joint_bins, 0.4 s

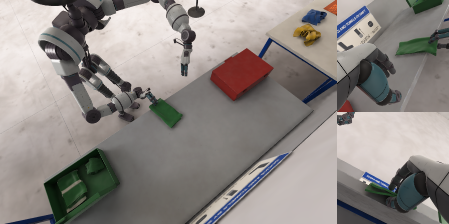R joints 32 31 -66 98 -93 -97 102, 587 -160 825, 86 -48 -17, 16 -7 99, 15, tips 21 38 153, 29 77 154, 6 71 155. L joints 108 47 -103 91 125 -39 -53, 752 107 975, 5 -17 -98, -24 96 -17, 48, tips 21 -24 154, 30 -92 155, 6 -93 155. Torso joints 499. Base. Camera 966 -697 1988, -20 38 -90, 95 32 -7

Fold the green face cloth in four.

128 128 128 129 128 128 127 0 128 130 128 128 124 128 128 124 128 128 128 128 128 128 128 128 104 128 128 128 128 128 128 128 128 128 128 128 128 128
